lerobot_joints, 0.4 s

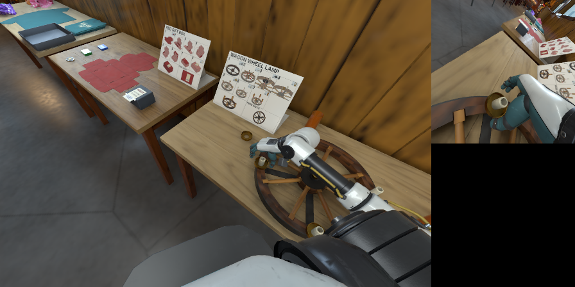R joints -12 49 114 57 -58 -17, 388 -357 870, -1 -2 -100, 85 53 -2, 74, tips 15 2 125, 24 91 126, 6 91 125, -10 40 65, -22 40 58. Torso joints 407. Base. Camera 66 -31 1503, 59 -21 -78, -34 -94 0
{"j1.pos": -12.3, "j2.pos": 49.3, "j3.pos": 113.9, "j4.pos": 56.8, "j5.pos": -58.1, "j6.pos": -17.0, "grip.pos": 77, "thumb_x.pos": 14.8, "thumb_y.pos": 2.3, "thumb_z.pos": 124.7, "index_x.pos": 23.7, "index_y.pos": 91.2, "index_z.pos": 125.7, "middle_x.pos": 6.4, "middle_y.pos": 90.8, "middle_z.pos": 125.4, "ring_x.pos": -10.1, "ring_y.pos": 40.1, "ring_z.pos": 65.0, "little_x.pos": -21.8, "little_y.pos": 39.6, "little_z.pos": 58.4, "t1.pos": 406.6, "forward.pos": 0.0, "left.pos": 0.0, "turn_left.pos": 0.0}

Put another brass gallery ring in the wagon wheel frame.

{"j1.pos": -1.0, "j2.pos": 43.0, "j3.pos": 102.9, "j4.pos": 45.6, "j5.pos": -61.8, "j6.pos": -4.8, "grip.pos": 77, "thumb_x.pos": 14.6, "thumb_y.pos": 1.9, "thumb_z.pos": 124.7, "index_x.pos": 24.1, "index_y.pos": 91.7, "index_z.pos": 125.6, "middle_x.pos": 6.4, "middle_y.pos": 90.8, "middle_z.pos": 125.5, "ring_x.pos": -10.1, "ring_y.pos": 40.2, "ring_z.pos": 65.3, "little_x.pos": -21.5, "little_y.pos": 39.6, "little_z.pos": 58.4, "t1.pos": 406.6, "forward.pos": -0.1, "left.pos": 0.0, "turn_left.pos": 0.0}
